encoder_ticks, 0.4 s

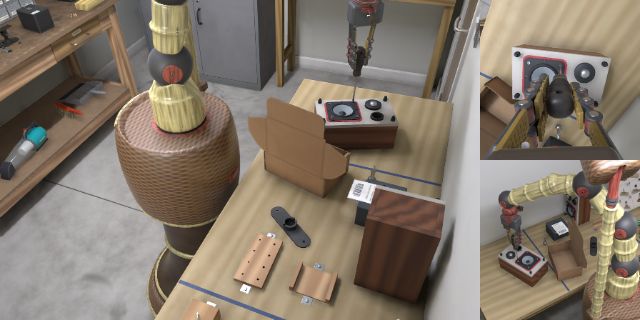R joints -36 10 26 87 0 58 -85, 497 342 274, 0 -1 -100, 86 52 -1, 29. Torso joints 290. Base. Camera 692 -876 935, -35 66 -66, 91 41 -7
1634,2159,2340,3034,2044,2708,1085,29,290,0,0,2048

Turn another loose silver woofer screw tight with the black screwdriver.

1633,2165,2344,3034,2044,2699,1034,21,290,0,0,2048
